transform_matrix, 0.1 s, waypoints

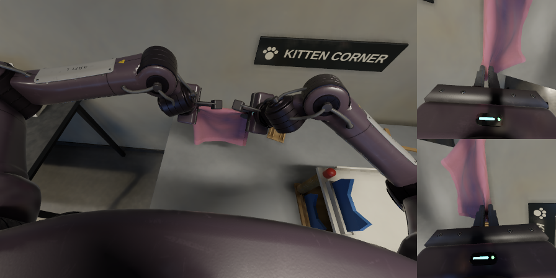R 508 -80 436, 62 28 -74, 78 -7 62, 7. L 522 85 433, 61 -10 -79, -78 9 -62, 8. Base. Camera 125 6 880, 52 5 -85, 10 -100 0
right matrix: -0.118 0.779 0.616 0.508 0.958 -0.073 0.277 -0.080 0.261 0.622 -0.738 0.436; gripper: 0.007
left matrix: -0.134 -0.782 0.609 0.522 -0.991 0.089 -0.104 0.085 0.027 -0.617 -0.786 0.433; gripper: 0.008
base: 0.000 0.000 0.000

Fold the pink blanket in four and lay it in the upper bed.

right matrix: -0.162 0.771 0.616 0.531 0.957 -0.029 0.288 -0.089 0.240 0.636 -0.733 0.467; gripper: 0.005
left matrix: -0.081 -0.774 0.628 0.539 -0.996 0.039 -0.081 0.081 0.039 -0.632 -0.774 0.469; gripper: 0.005
